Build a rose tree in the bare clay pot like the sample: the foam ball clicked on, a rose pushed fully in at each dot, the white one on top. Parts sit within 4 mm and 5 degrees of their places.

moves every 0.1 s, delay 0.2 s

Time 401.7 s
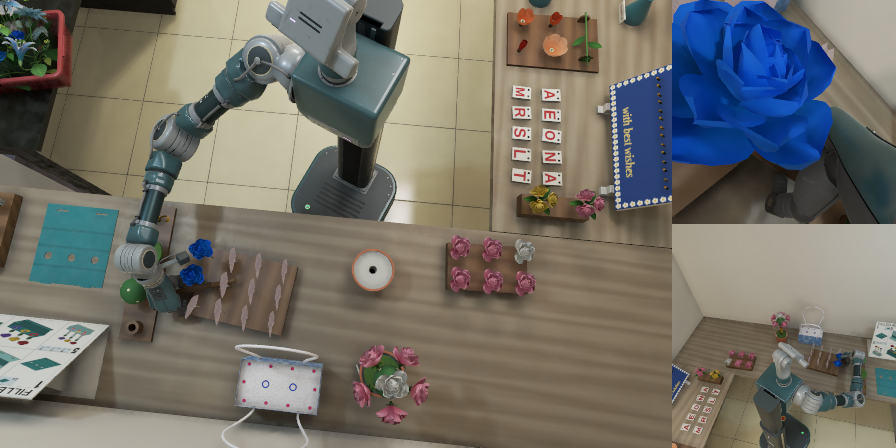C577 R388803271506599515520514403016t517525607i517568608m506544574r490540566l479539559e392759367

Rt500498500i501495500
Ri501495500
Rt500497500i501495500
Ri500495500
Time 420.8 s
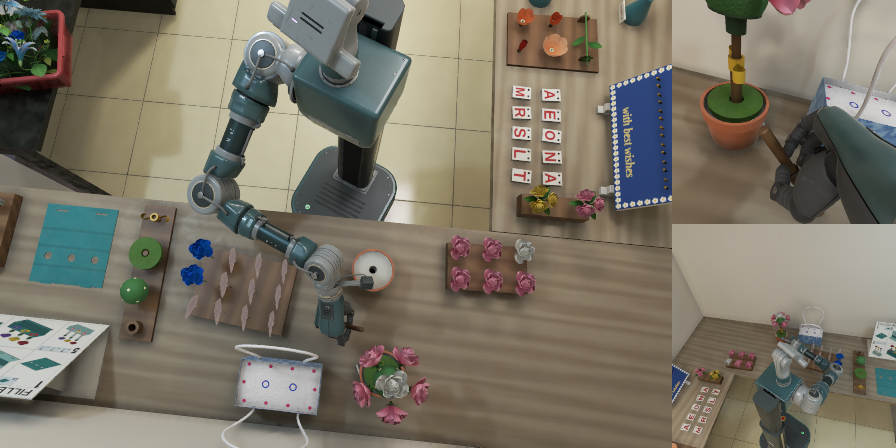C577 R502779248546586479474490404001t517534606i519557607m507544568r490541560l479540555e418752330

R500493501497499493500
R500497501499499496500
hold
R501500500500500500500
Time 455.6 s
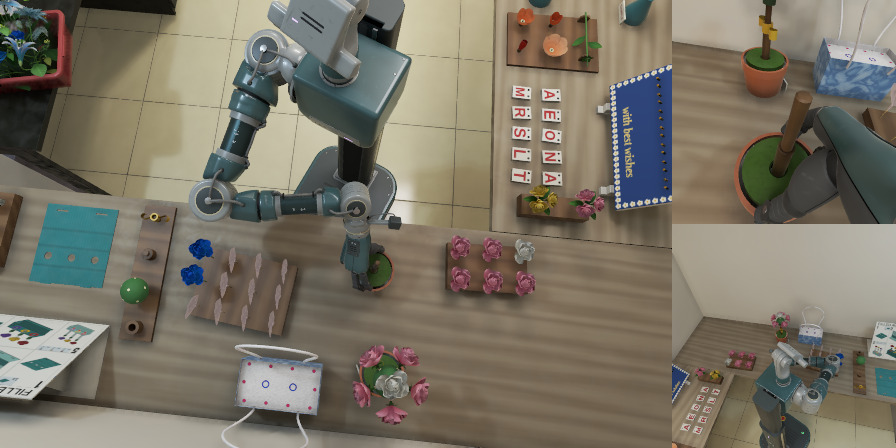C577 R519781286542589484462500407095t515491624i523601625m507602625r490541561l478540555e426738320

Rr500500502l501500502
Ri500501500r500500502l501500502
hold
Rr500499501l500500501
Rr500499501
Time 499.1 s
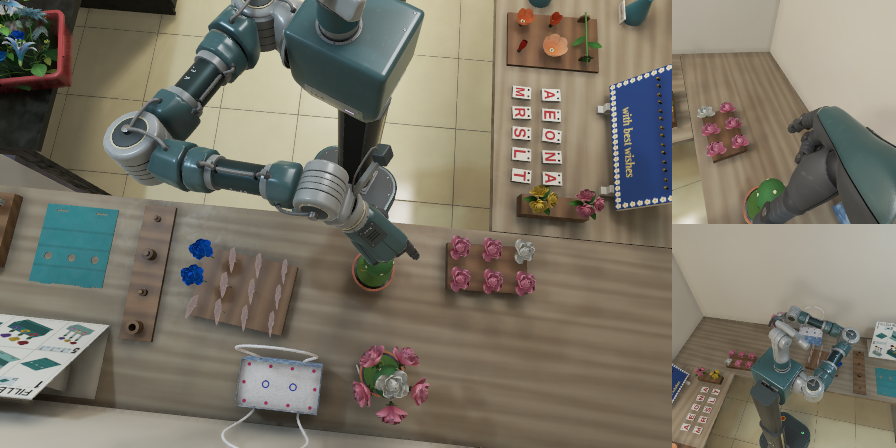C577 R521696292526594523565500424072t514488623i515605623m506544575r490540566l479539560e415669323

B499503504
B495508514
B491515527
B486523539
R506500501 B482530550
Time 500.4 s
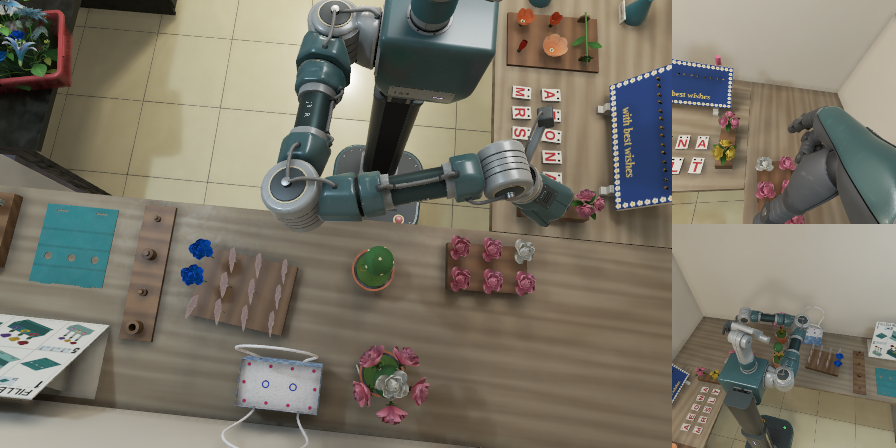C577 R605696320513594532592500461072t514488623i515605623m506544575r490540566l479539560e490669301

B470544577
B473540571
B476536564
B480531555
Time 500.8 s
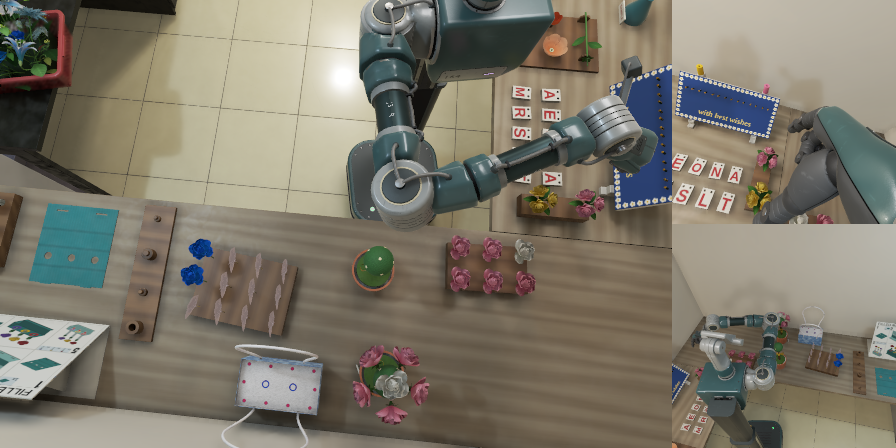C577 R638696346506594534598501481072t514488623i515605623m506544575r490540566l479539560e531669303

B484526544
B489519533
B493512521
hold
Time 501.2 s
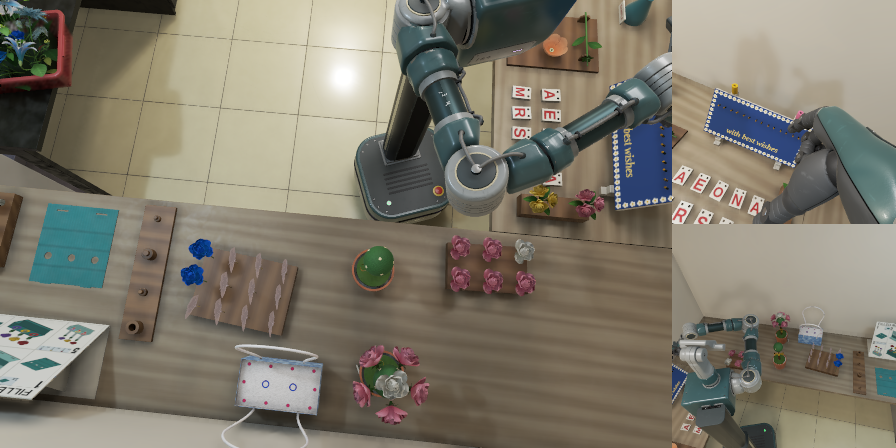C577 R654696363502594534600501493072t514488623i515605623m506544575r490540566l479539560e555669309

hold
hold
hold
hold
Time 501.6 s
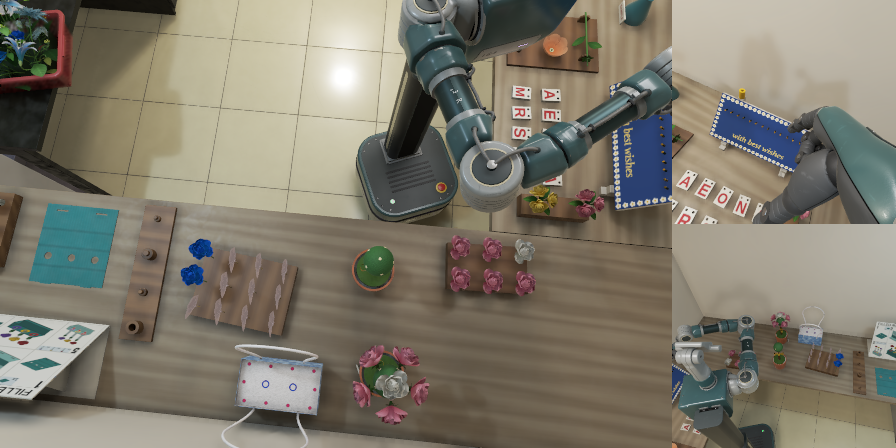C577 R653696363502594534600500493072t514488623i515605623m506544575r490540566l479539560e557669309

hold
hold
hold
hold
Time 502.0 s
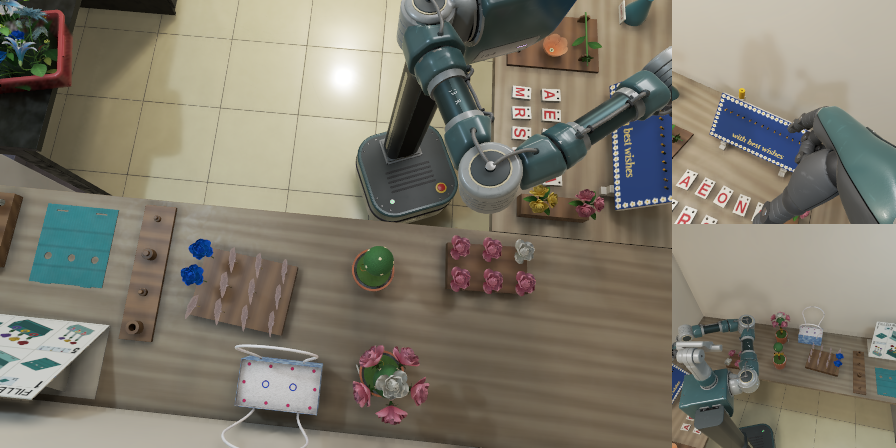C577 R654696364502594534600500493072t514488623i515605623m506544575r490540566l479539560e557669309

hold
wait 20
R497500498496500500500t501502501i500492502
R492502493493500500500t501508502i500489502
R482509484491500501500t500511501i500490501
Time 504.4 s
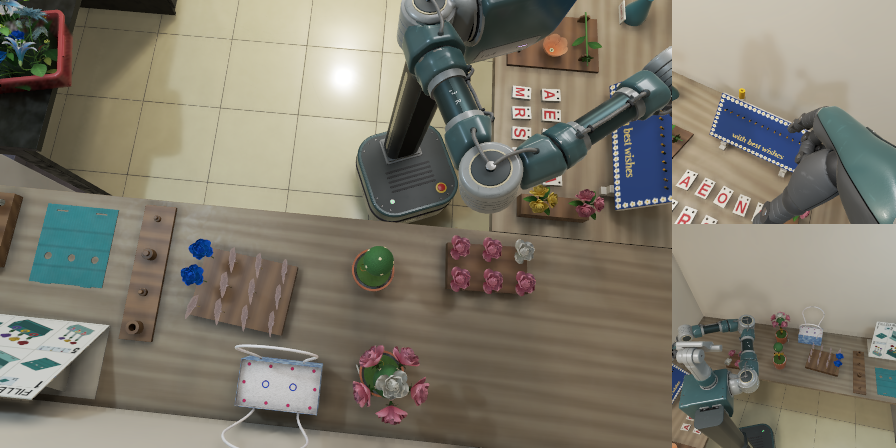C577 R654696364502594534600500493072t514488623i515605624m506544575r490540566l479539560e557669309

R474517476490500501500t500512500i500494500
R468523469491500501500t500509500i500495500
R467526467492500500500i500496500
R467528467493500501500t500504500i500495500m500500499r500500499l500500499
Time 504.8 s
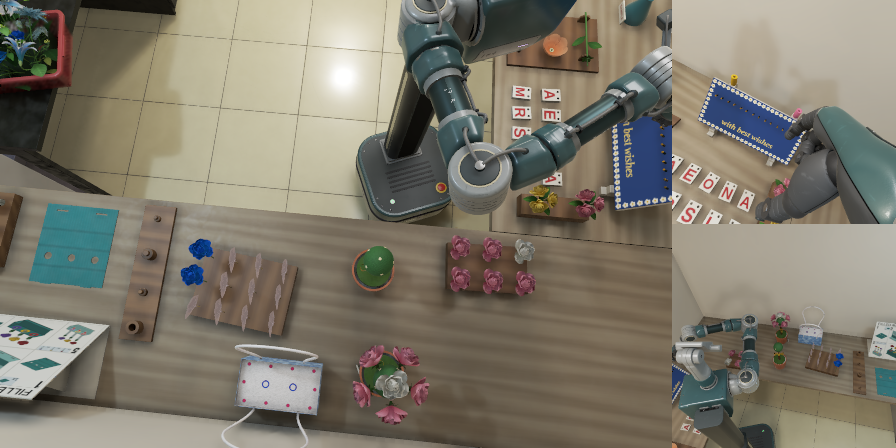C577 R646700356501598522600500493053t515501624i515593625m506544575r490540566l479539560e547669307

R468528468493500501500t500504500i500495500m500500497r500500497l500500497e458513499
R468528468493500501500t499500500i500501500m500499500r500501500l501500500
R469529468493500501500t500499500i500502500m500500501r500500501l500500501
R469530468494499501500
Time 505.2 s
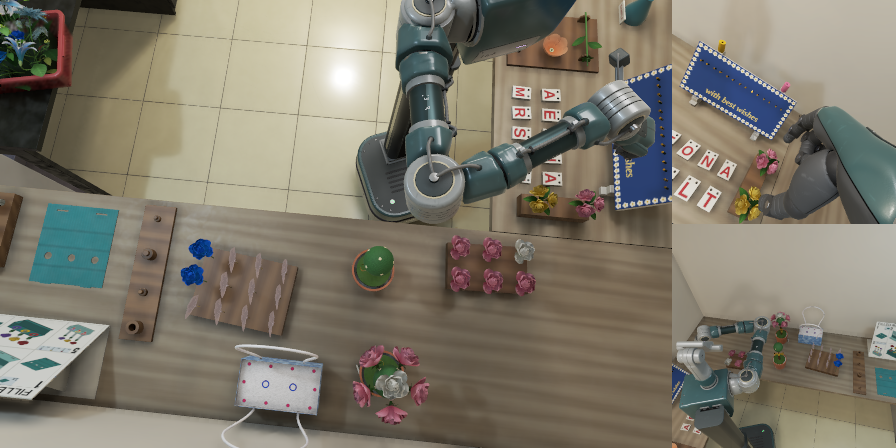C577 R632712341501599512600500493044t515506624i515587625m506544573r490540564l478539558e529675307

R469530468495500501500
R469530468495500500500
R469530468494500500500
R469531469494500501500e464511513
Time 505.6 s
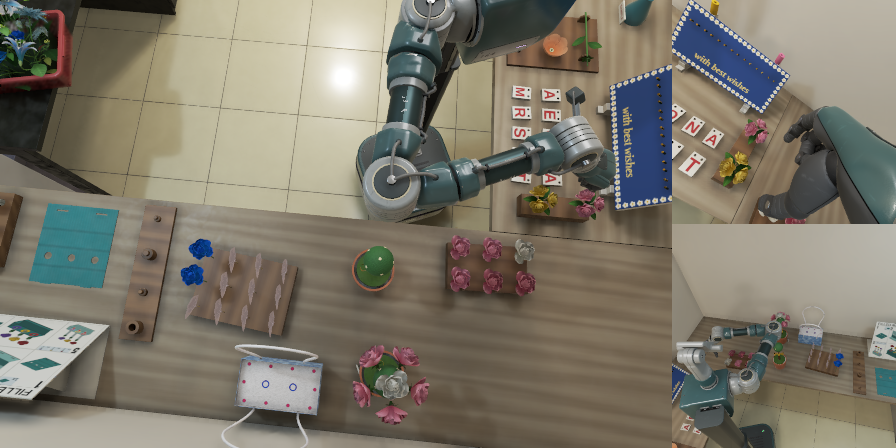C577 R618725325500600503600500493047t515505624i515589625m506544575r490540566l478539560e513683310

R470531469494500501500
R470532469494500500500
R470533469494500500500
R470533469494500501500
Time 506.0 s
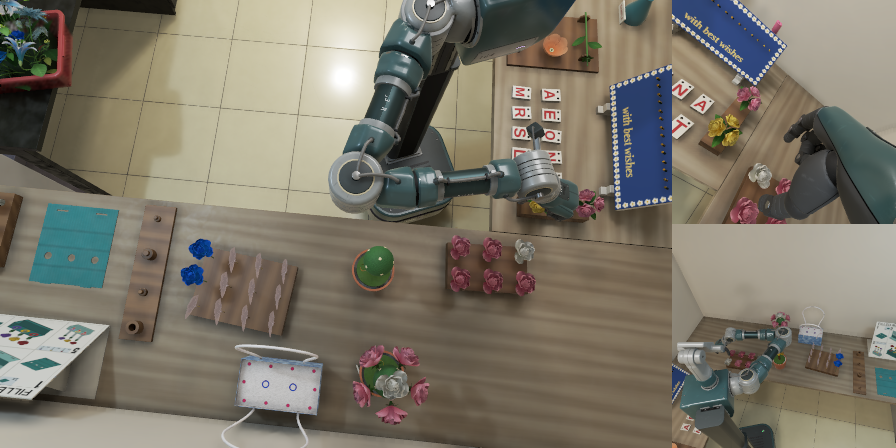C577 R606736314500600496600500493047t515505624i515589625m506544575r490540566l478539560e499688315

R471533470494500501500
R471535471494500501500e481507514
R471536471493500500500
R472536472492500500500
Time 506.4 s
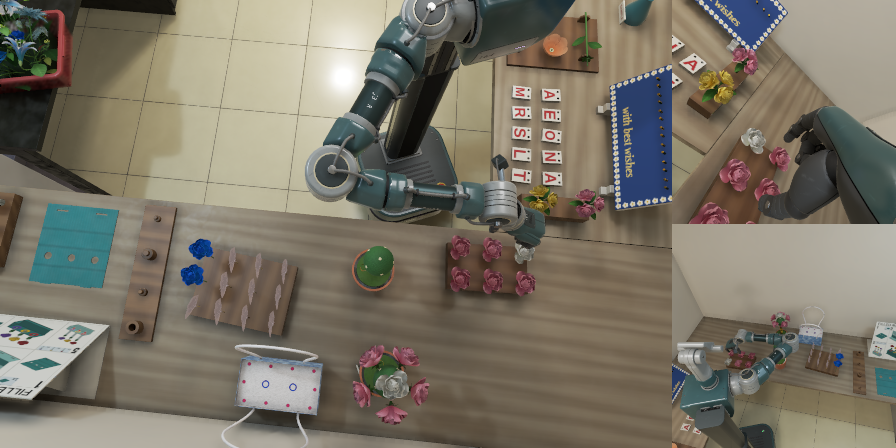C577 R593752299499599488600500493047t515505624i515589625m506544575r490540566l478539560e490693321

R474538474492500501500
R478536478492500501500
R483533483492500501500
R489526491493500500500
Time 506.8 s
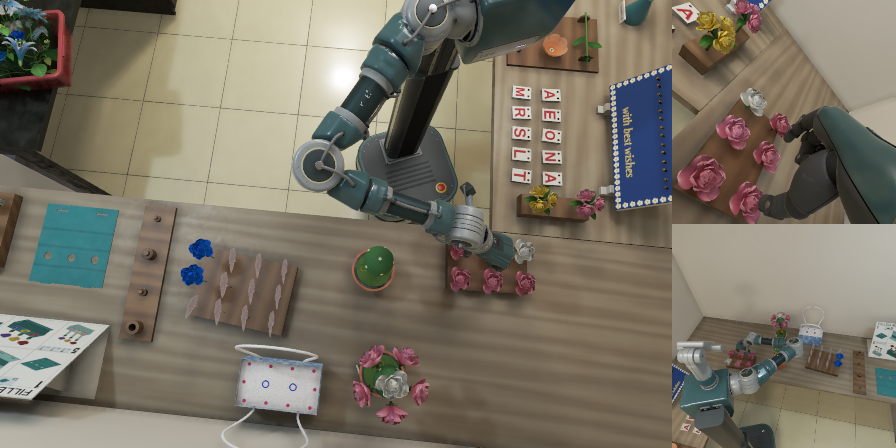C577 R582767287498597477600500493047t515505624i515589625m506544575r490540566l478539560e485697326

R495518496494500500500
R499509500496500500500
hold
hold
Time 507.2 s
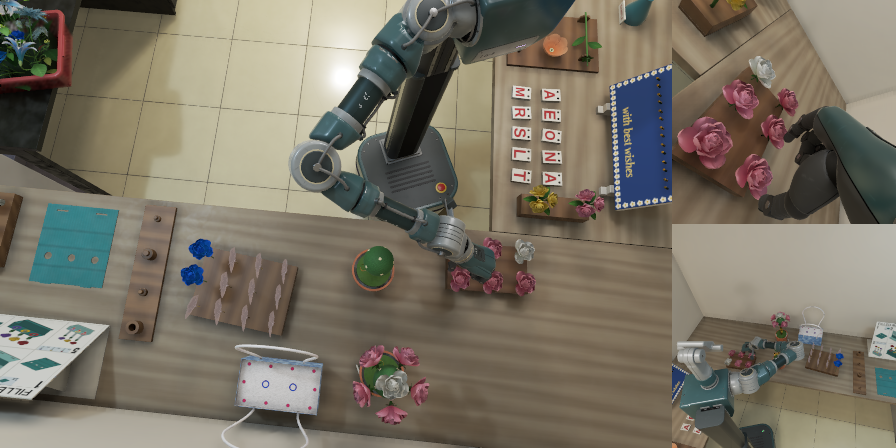C577 R578775284498595470600500494047t515505624i515589625m506544575r490540566l478539560e484700327

hold
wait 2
R501504508t500502500i500497500
R501510515t500503500i500496500m500500499l501500500
R501517523t500507500i500492500m500500497r500500498l501500498
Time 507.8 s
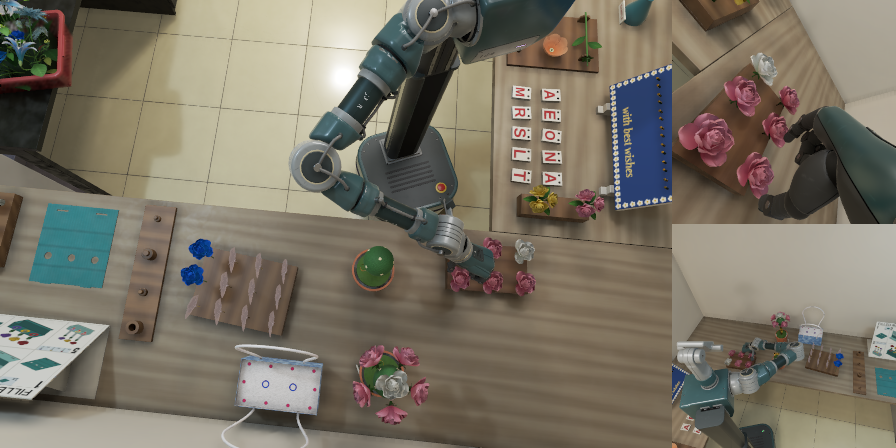C577 R579776285498595469600500494045t515505624i515588625m506544574r490540566l478539560e484701328

R501520527t499500500i500499500m500499500r500501500l501500500
R502522529t499500500m500500501r500500501
R502521527r500500501l500500501
R502519521
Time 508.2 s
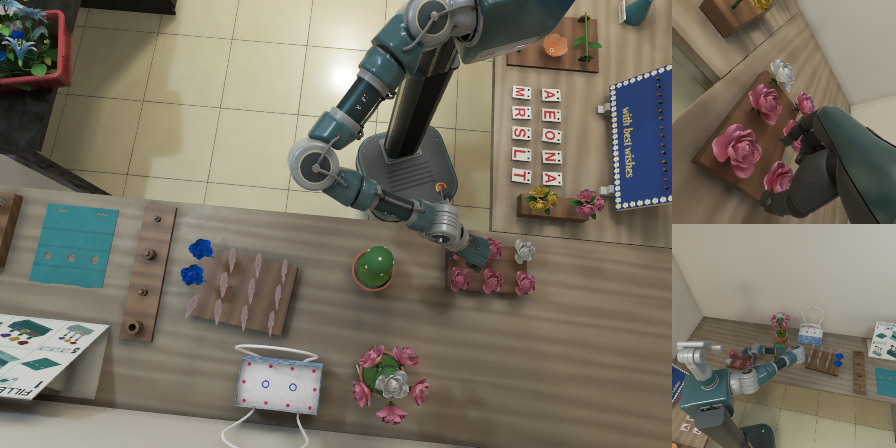C577 R579783294498595469600500493041t515508625i515585625m506543574r490540566l479539559e483706331

R501518515
R501515509
R501513506t501500500
R501507503
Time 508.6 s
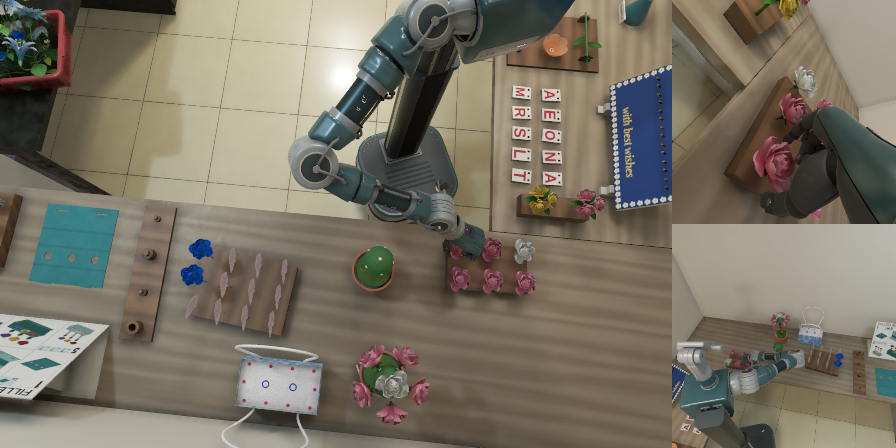C577 R579791300498595469600500493042t514508624i515585625m506544574r490540566l479539560e483711333

R500503502500500501500m500500501
hold
Rt500504500i500495500
hold
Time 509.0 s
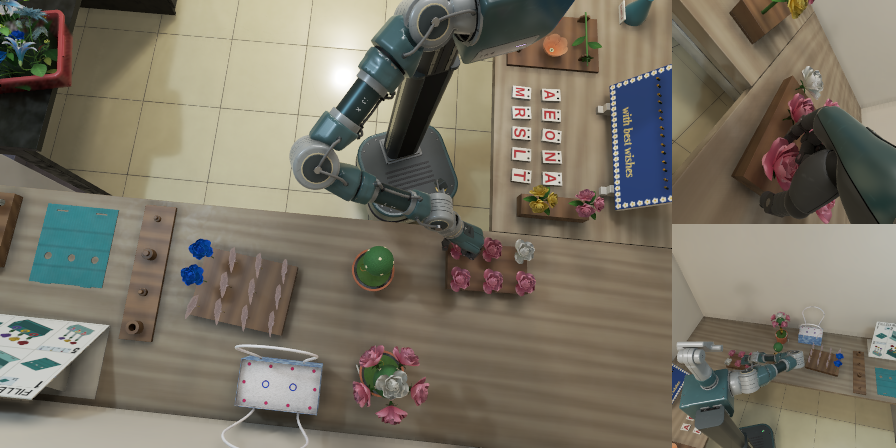C577 R579792300498595469600500494042t515508624i515585625m506544573r490540566l479539560e484712333

Rt500504500i500495500
Rt500504500i500495500
Ri500495500
Rt500503500i500495500
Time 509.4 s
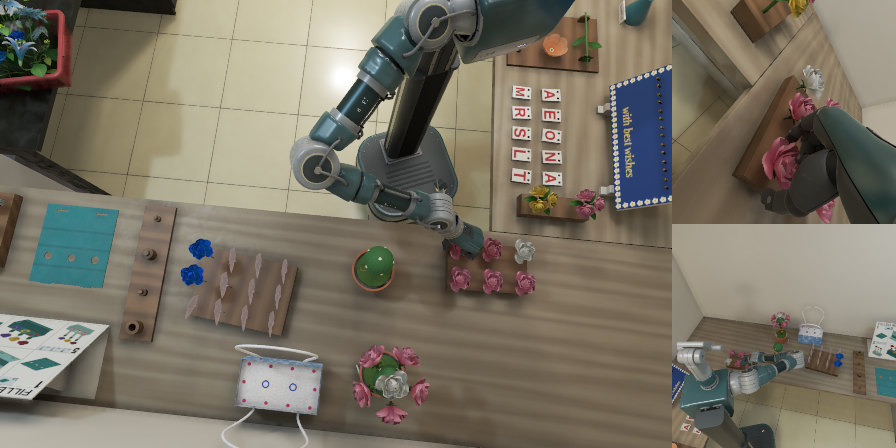C577 R579792300498595469600500493033t515513624i515578625m506544574r490540566l479539560e484712333

Rt500504500i500495500
Rt500504500i500495500
Rt500504500i500495500
Rt500504500i500495500
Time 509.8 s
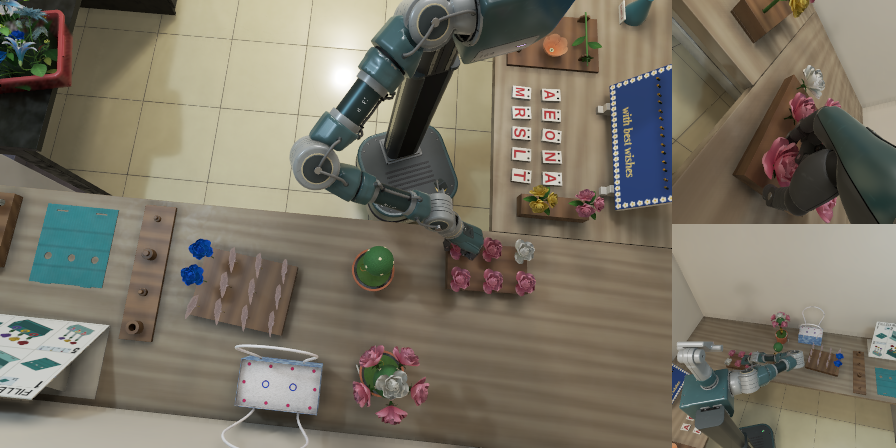C577 R579792300498595469600500493026t515517624i515573625m506544574r490540566l479539560e484712333

Rt500505500i500495500
Rt500501500i500501500
Rt500503499i501495499m500500499r500500499
Rt500507499i501492498m500500497r500500497l500500497
R501495501
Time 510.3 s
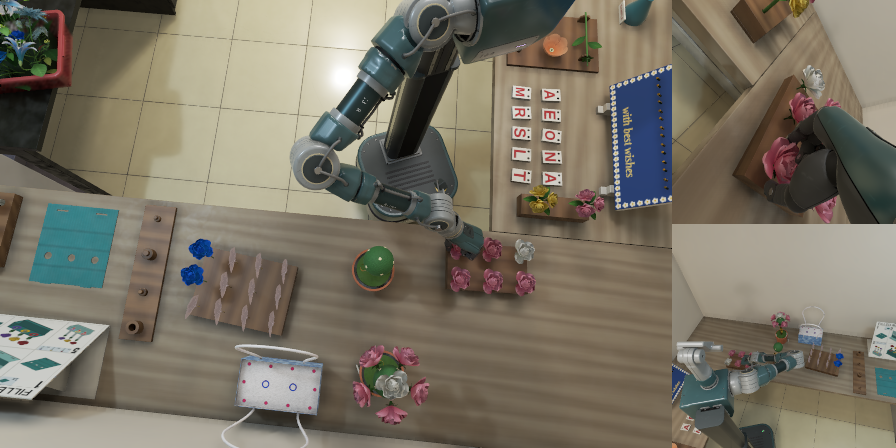C577 R579792300498595469600500494023t515520625i515571626m506544574r490540566l479539560e484712333

R501486502t500505499m500500497r500500497e497489497
R501475501t500502500i500496500m500500497r500500497l501501498
R500469501m500500497l501501498
R500470501t500503500i500496500r500501498l500501498
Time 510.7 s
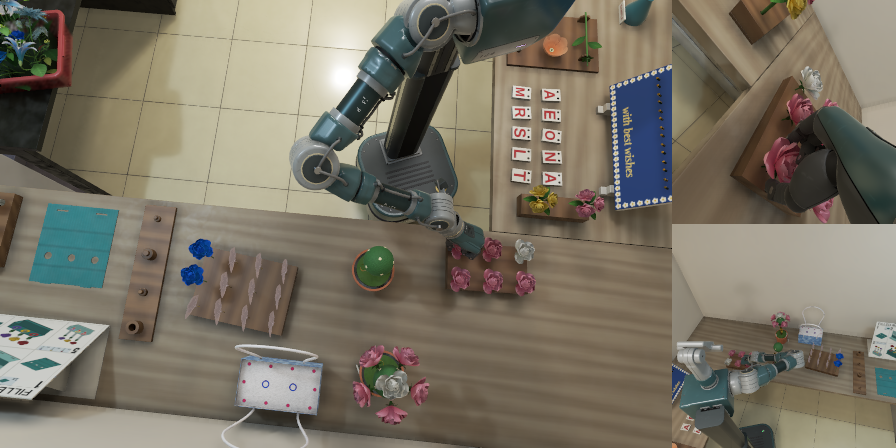C577 R579788301498595469600500494019t516522624i516568625m507544570r490540562l479540556e483709333

R501476501t500505499i500496499
R501485501i500496499
Ri500496499
hold
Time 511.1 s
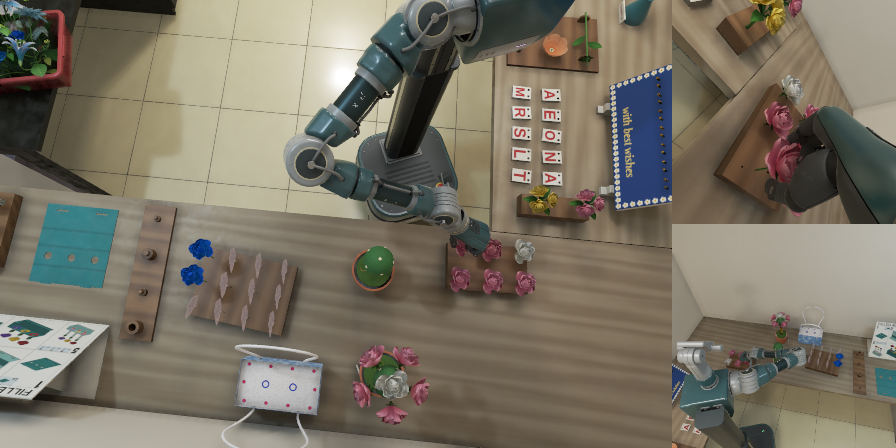C577 R579778300498595469600500493018t515523624i515567625m507544568r490541560l478541554e481705332

hold
R501491501502503501500i501495499
R500480500504506502500
R497467498507510503500t500505499
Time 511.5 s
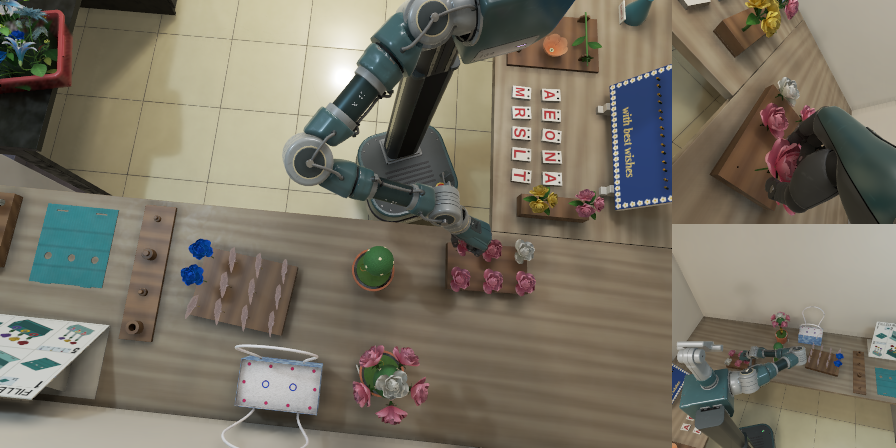C577 R579778300497595469600500493017t516523624i515567625m507544568r490541560l478541554e481704332

R493460496509512504500t500504500i500496500
R487456493511514504500
R481454492511515503500t500503500i500496499
R475454490512516503500
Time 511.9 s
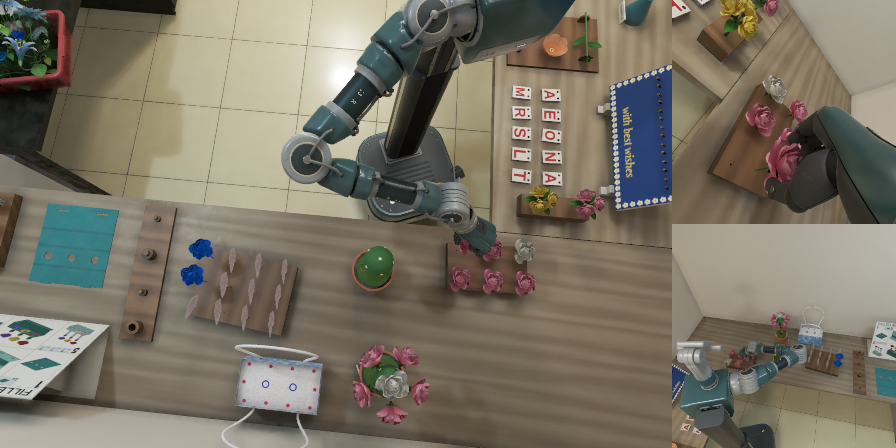C577 R577764299490598480598506480017t515524624i515566626m507544568r490541560l478541554e479697331

R470455488512516502500
R467458486512516502500
R463460485512516501500
R461463485512515501500t500506499i501495499
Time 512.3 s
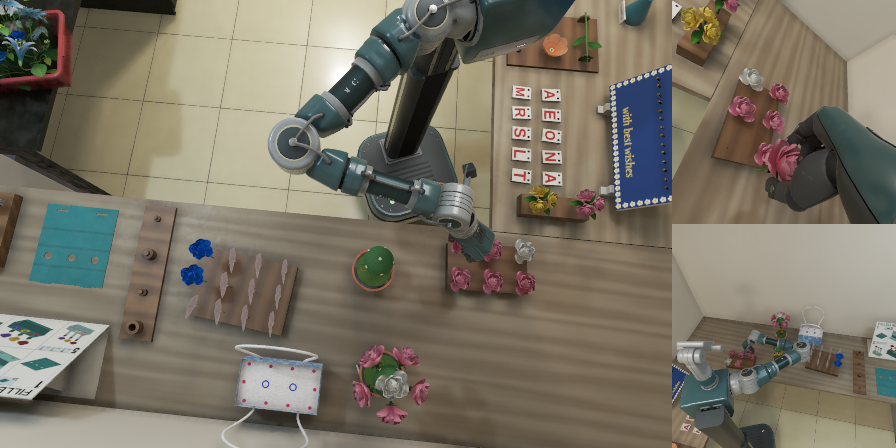C577 R565746296485599500591514460016t515523624i515566625m507544567r490541560l478541554e474689335

R458465485512515500500m500500499r500501499
R456468484512515499500t500507499i501494499l500500499
R454469483512516498500t500505499m500501498r500501498
R453473483512516498500t500503499i500496499m500500499r500500499e490490512
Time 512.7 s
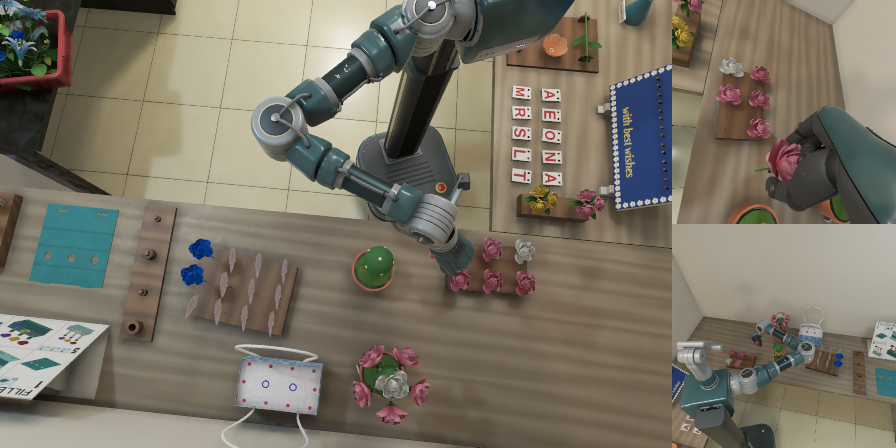C577 R546730289488597522579523443015t515525624i516565625m507544567r490542560l478541554e468684341

R453476483512515498500m500500501r499500500l501500500
R453479484511515497500r500500501l501500501
R453483484511516496500i500497500
R454487485511516496500
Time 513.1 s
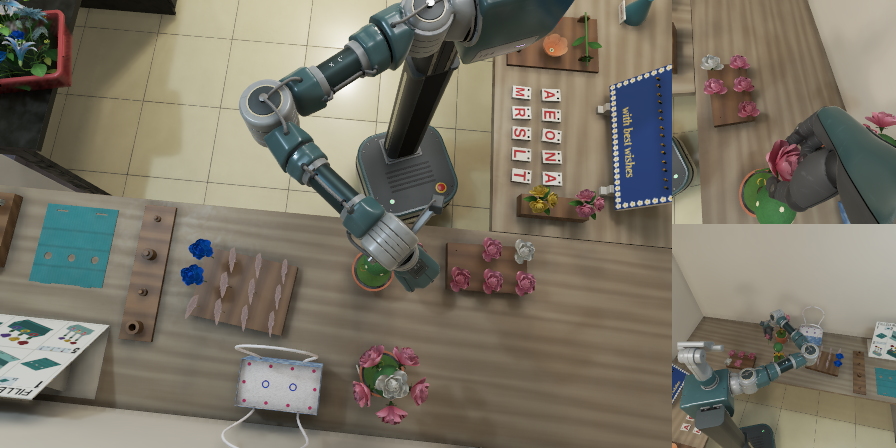C577 R527720282499592539567530432015t515524624i515565625m507544567r490542559l479541554e465681346

R455491486511515495500
R458495487510515494500t500504500i500496499m500500501r500500501
R461499489509516494500
R464504491509516494500
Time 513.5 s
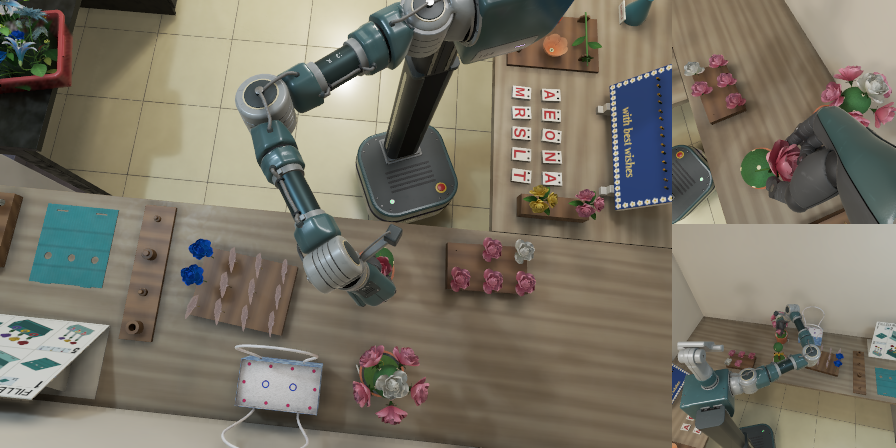C577 R509716277516584551553536424015t515525624i515565626m507544567r490542560l479541554e464681347

R468508492509516493500
R473514494509515492500
R478519496508515492500t501505499i501494499
R483525498507516492500r499500499
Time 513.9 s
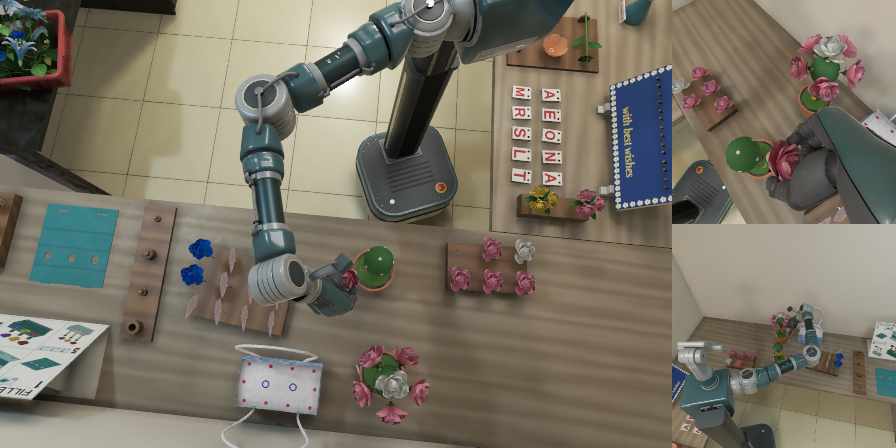C577 R498718273534576556541541419015t515525624i515565625m507544568r490542561l479541555e464682347

R488529501507516491500
R495531503506514491500t500504499i501496499
R501530504504512492500
R504525505503509495500i500496499
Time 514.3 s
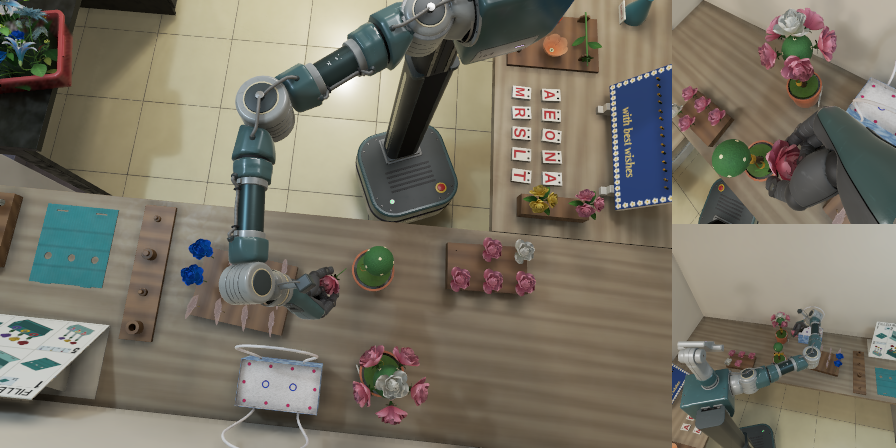C577 R492728272555564554529546416014t516525624i515564626m507544568r490542560l479541554e463685349

R504518505502507497500
R503509503
R502502502500501499500t500505500i501495499
hold
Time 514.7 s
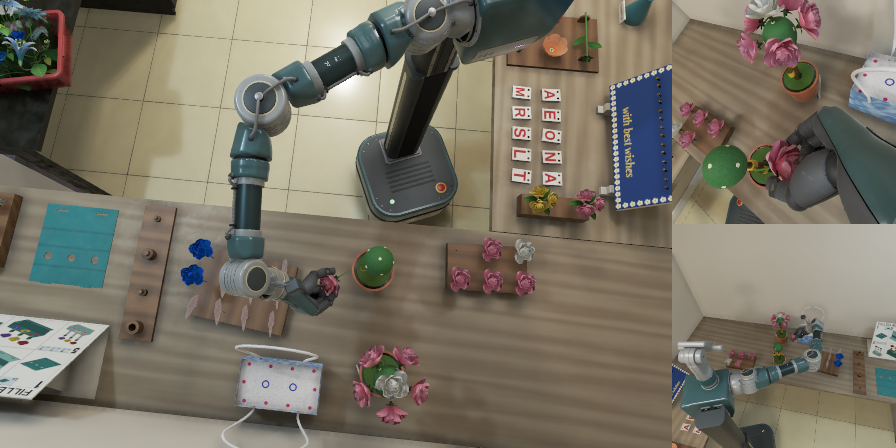C577 R493737273565558549522547415014t515525624i515564625m507544568r490542560l479541554e462686352

R501499502t500505499
Rt500504499i500496499
R505499503499502501500
R513497505497504501500
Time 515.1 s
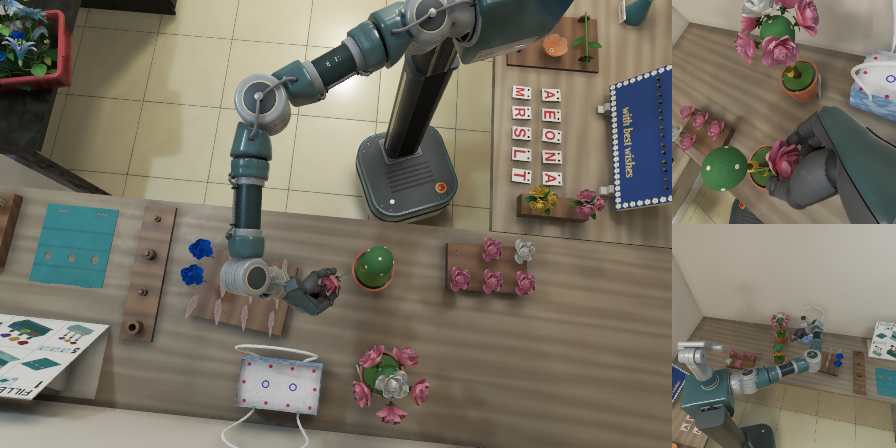C577 R493737273566557549523547415014t515526624i516564625m507544568r490542560l479541554e462686351

R518498507497504501500i500495499
R517500508t500505499
R513502507499501500500i501495499
R510503505
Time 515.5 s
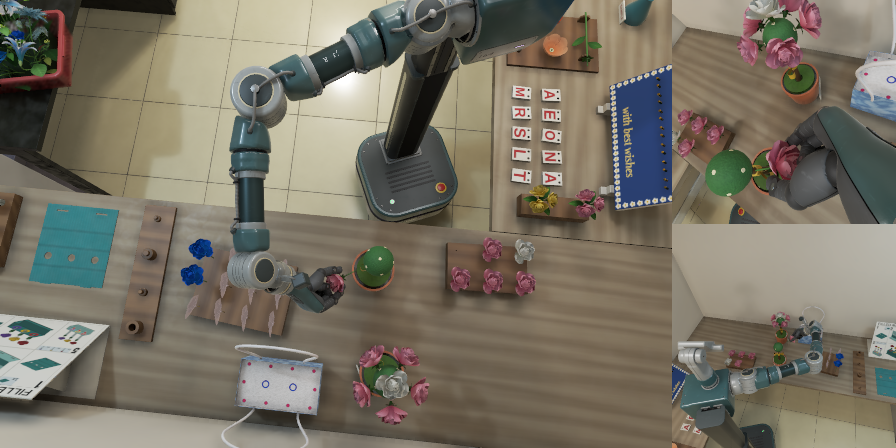C577 R499737275567560544518545412013t515526624i515564625m507544568r490542560l479541554e459684356

R507502504
R506501504
R505499504
hold
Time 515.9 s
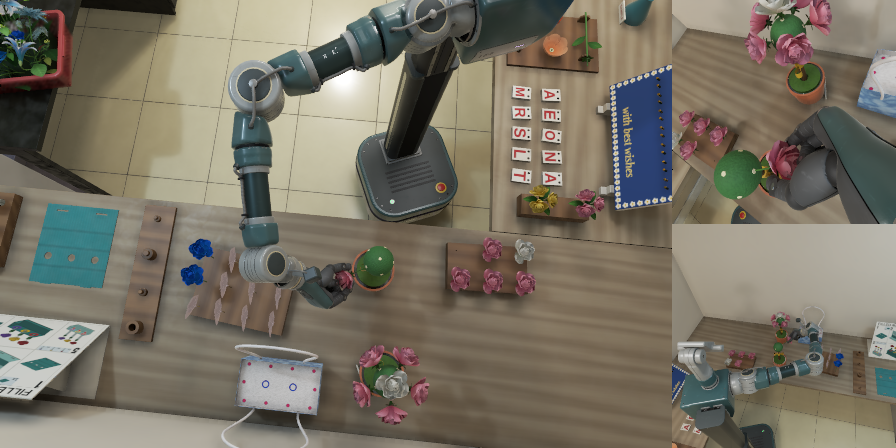C577 R502738276567560544518544412013t515526624i515564626m507544568r490542560l479541554e459684357

Rt500503500i500496499
hold
hold
Rt501504499
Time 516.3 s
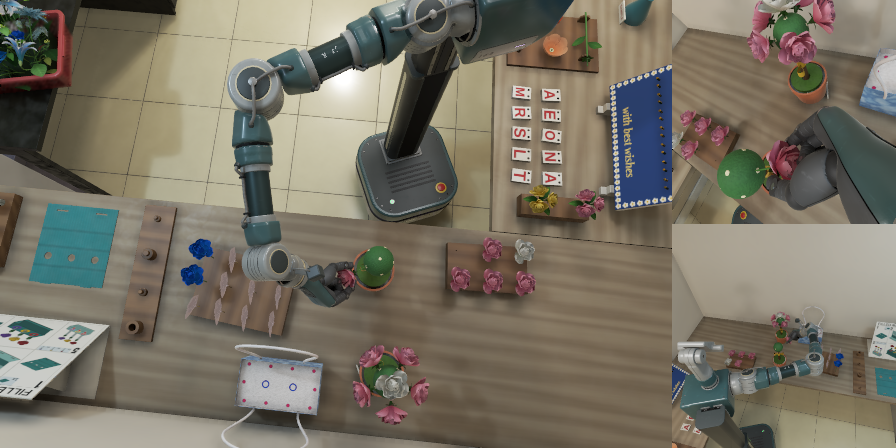C577 R502738276567560544518544412014t515525625i515564625m507544568r490542560l479541554e459684358

hold
hold
hold
R501498502
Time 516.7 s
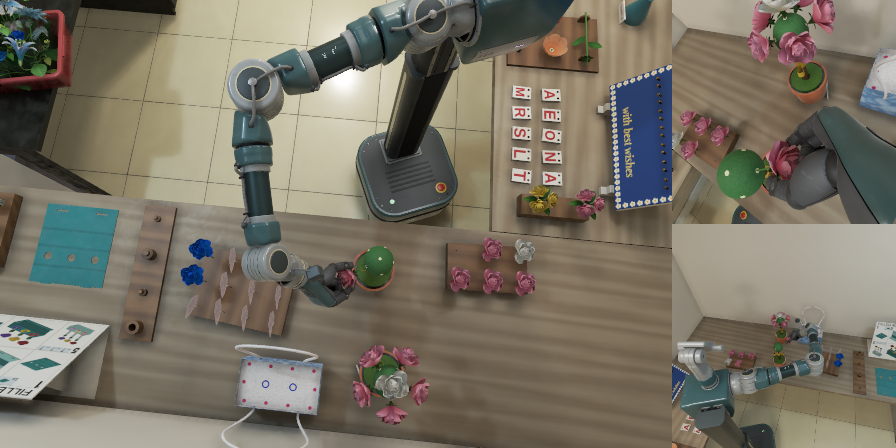C577 R502738276567560544518544412013t516526624i515564625m507544568r490542560l479541554e459684358

Rt500504499i501495499
hold
hold
R500502500500501500500i500496499
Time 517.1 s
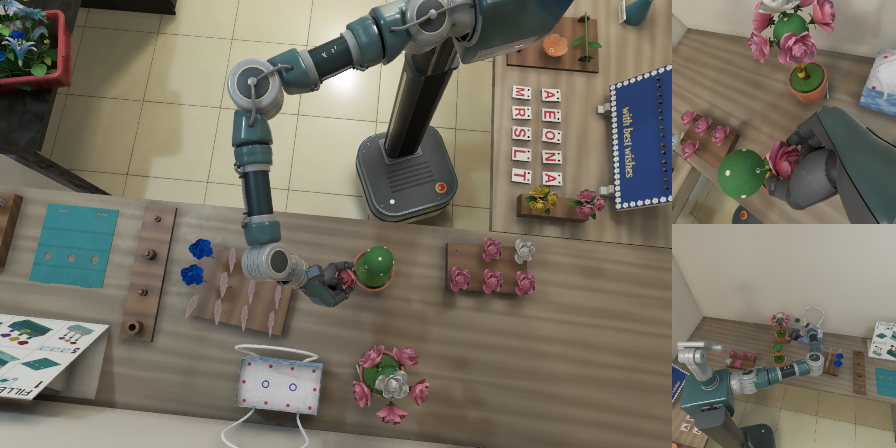C577 R502738276567560544518544412013t516526624i515564625m507544568r490542560l479541554e459683358

R499504500500502500500
R500503501
R503500503r500500501
R506499504
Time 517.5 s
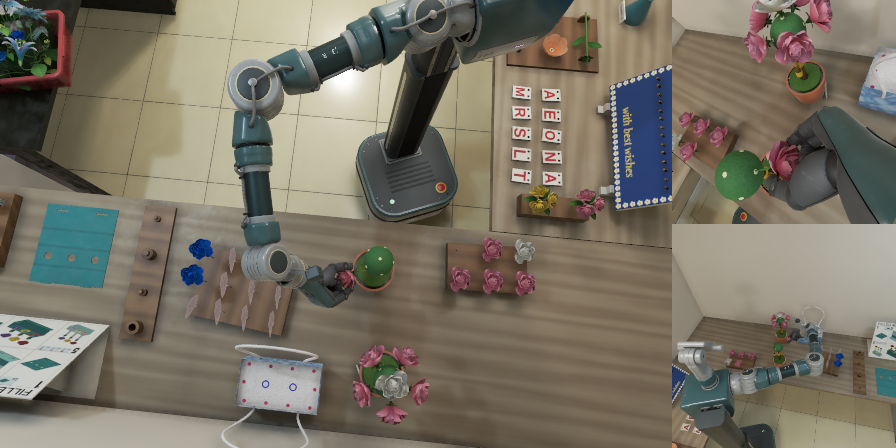C577 R502739276568559543517545412013t516526624i515564625m507544568r490542560l479541554e459684358

R506499504
R506500504
R506501503
R504501503
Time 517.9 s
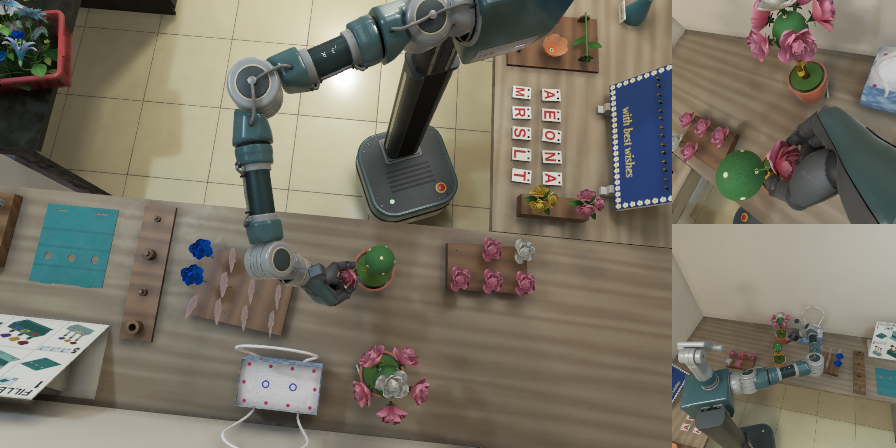C577 R504739277568559543517544412013t516526624i515563625m507544568r490542561l479541555e458683358

hold
hold
R502499502t500505500i501495499r500500499
hold
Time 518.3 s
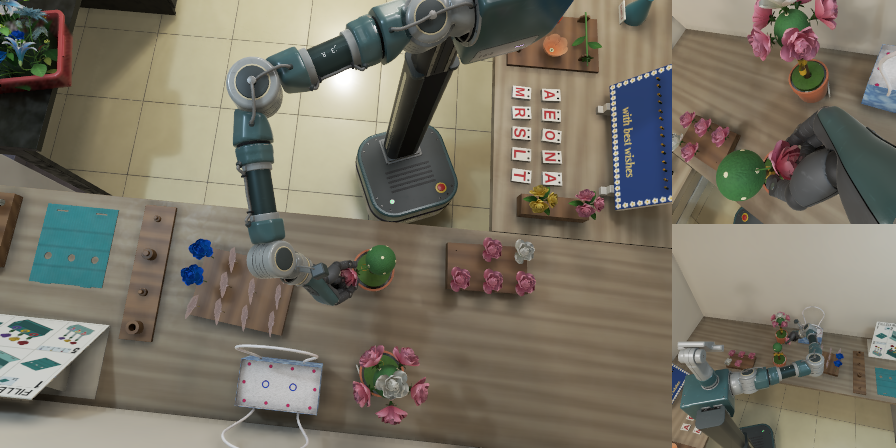C577 R505740277568559543517545412012t516526625i515563625m507544568r490542560l479541555e458683359

hold
R504498502499498502500t499505499
R506498502499496504500
R508499503499497504500
R508501504
R507502505t500506498i501494498m500500499r500500499l500500499
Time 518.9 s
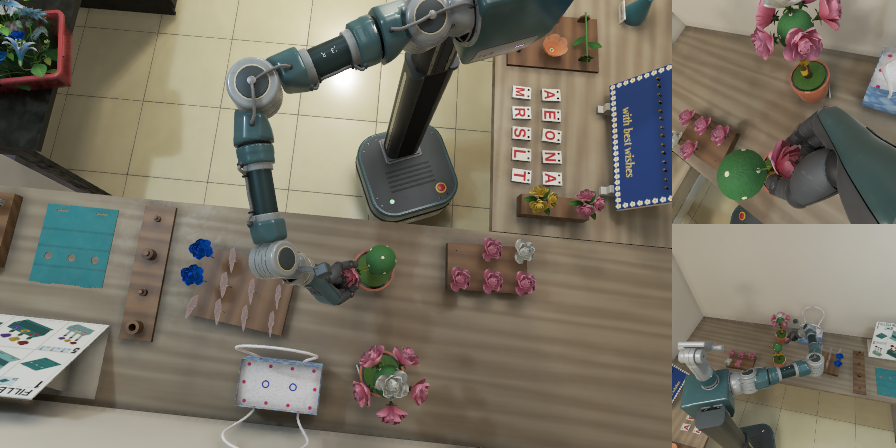C577 R506739277565562544518544412012t515527625i516563625m507544568r490542560l479541554e459683358

R507502506t501507498i501492498
R508502506t501505499i501494499
R508503506t500506499
R507502505i500494498
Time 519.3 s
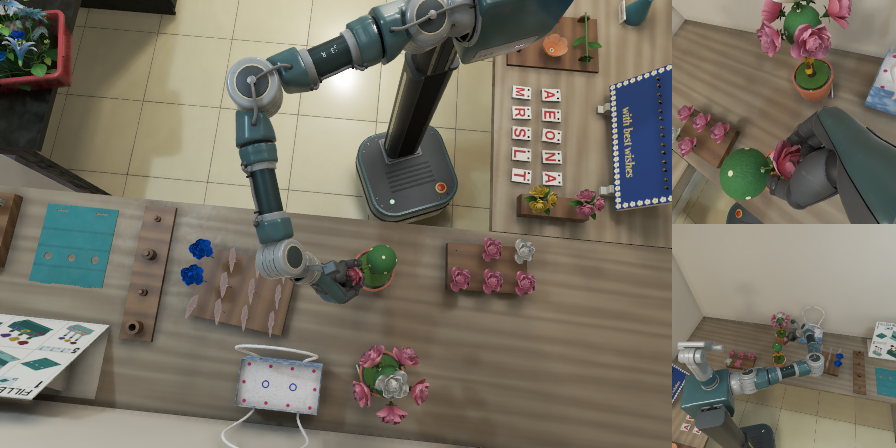C577 R508740278564563544518544412011t515527624i516562625m507544566r490542559l478540554e458683359

R505501503t500508499i500493498m500500499r500501499l500500499
hold
R502500502r500501499l500501499
Rt501507498r500500499
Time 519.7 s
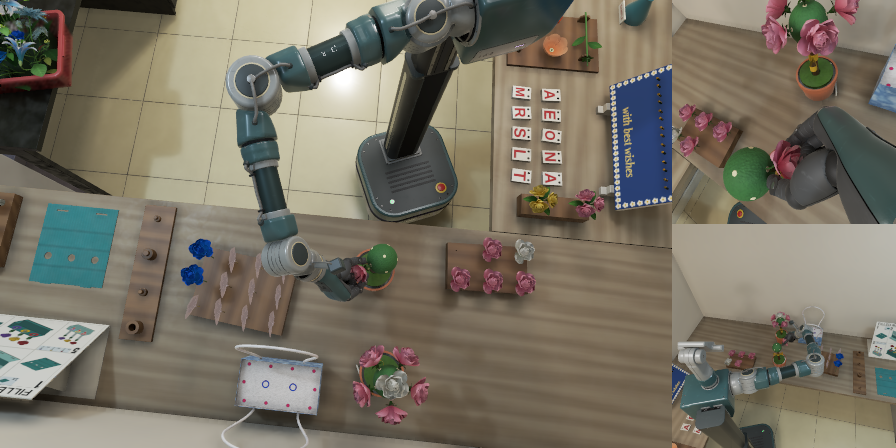C577 R510741279564563544518544412011t515527624i515562625m507544565r490542559l478540553e458683359

hold
hold
R498500500501500499500
R495500498502501497500
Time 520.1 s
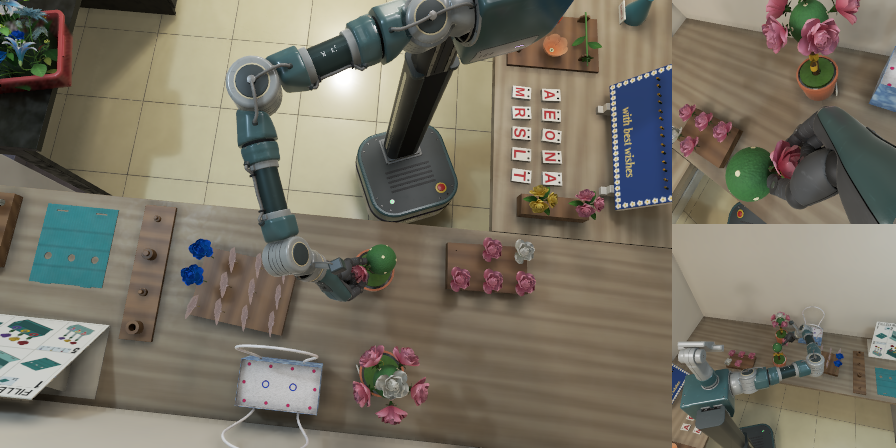C577 R510741279564563544518544412010t515527624i515561625m507544565r490542558l478541552e458683359

R494500499502504497500
R495499503501508499500
R496498507500513500500
R497498510500517500500
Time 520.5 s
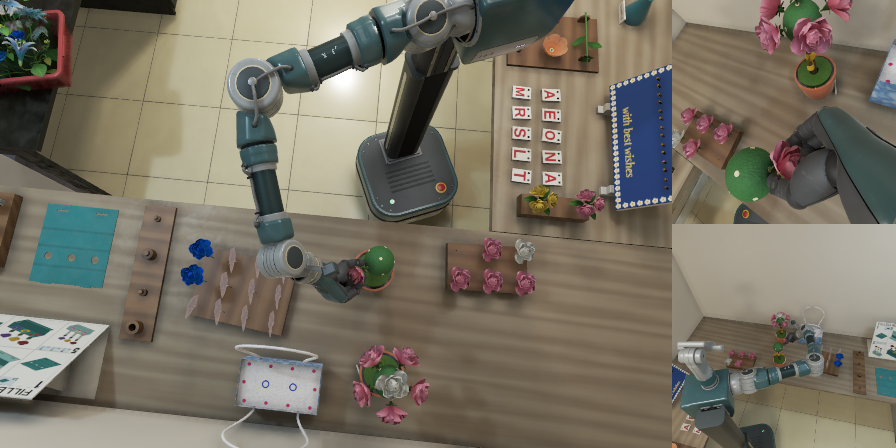C577 R508742279568559543515546412010t515528624i515561625m507544565r490542558l478541552e458683360

R497498512500519500500t501505499i501497499
R497499512500520500500m500500501r500500501l501499501e492489527
R498499511500520500500m500500502e493490527
R499499511500520500500i500496499e494490527
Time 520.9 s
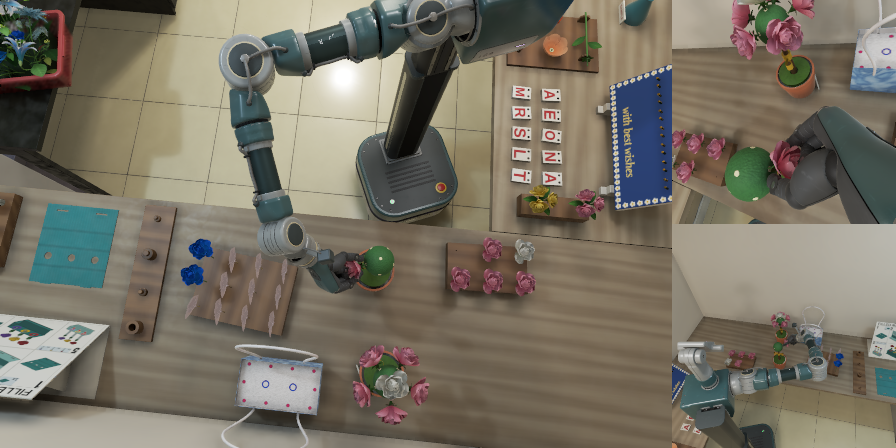C577 R507741282578559521489546412010t516528624i516562625m507544565r490542558l478541553e454678370

R499499512500520501500
R500500513500521501500
R501500513500521500500
R502499512500520500500t500503499i500496499r500500501l500500501
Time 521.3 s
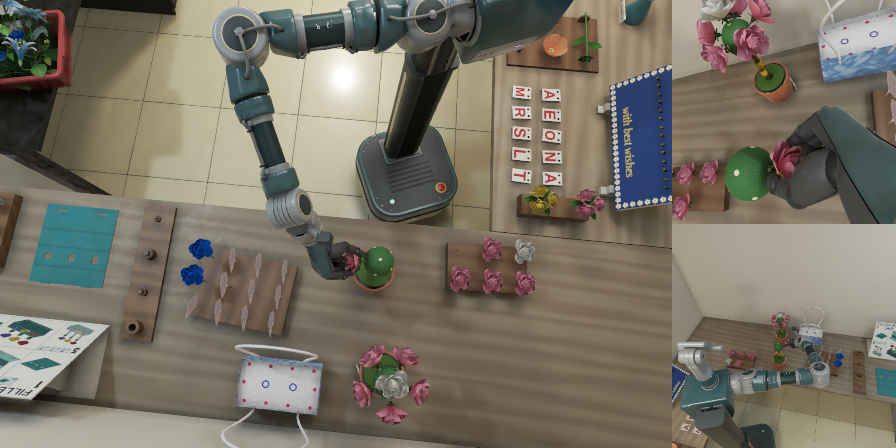C577 R506741286580560499464546419010t516528624i515562625m507544566r490542559l479540553e453673380

R503499511500520500500t500501500i500499500r500500501l500500501
R504499511500520500500t500499500i500501500m500501500r500500499l500500499e501489510
R506499511500520500500t500499500i500501500m500500499r500500499l500500499e499498512
R506499511500520500500t500498500i500502500m500500499e498506512
